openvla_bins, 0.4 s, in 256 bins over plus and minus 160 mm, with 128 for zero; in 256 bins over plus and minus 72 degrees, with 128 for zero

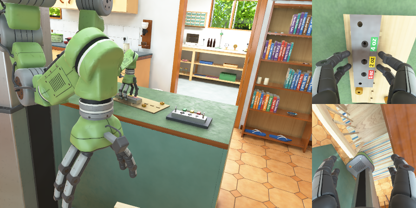R -117 159 448, -6 94 32, -72 18 -67, 126, tips 18 -74 147, 18 74 147, -18 74 147, -18 -74 147. L -175 -47 1408, -9 94 32, 56 -22 80, 67, tips 18 41 146, 18 -41 146, -18 -41 146, -18 41 146. Base. Camera 474, 8 -94 -33

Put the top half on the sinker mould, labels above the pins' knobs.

128 128 128 128 128 128 255 128 128 128 128 128 128 128 128 128 128 128 128 128 129 128 128 128 128 109 128 121 128 128 135 128 128 135 128 128 121 128 128 128 128
